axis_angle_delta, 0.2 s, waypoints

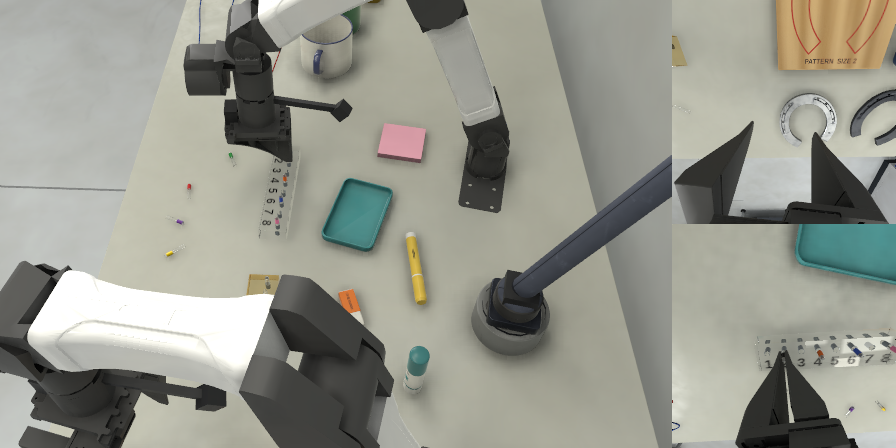R 384 -209 40, 2 0 -100, -28 96 0, 5. L 394 296 113, 2 1 -100, 2 100 1, 75. Camera 133 476 806, 15 -59 -80, -97 -24 0

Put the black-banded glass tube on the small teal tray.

right position: 0.0 0.0 0.7; rotation: -0.26 0.97 0.01 0.2; gripper: 0.3
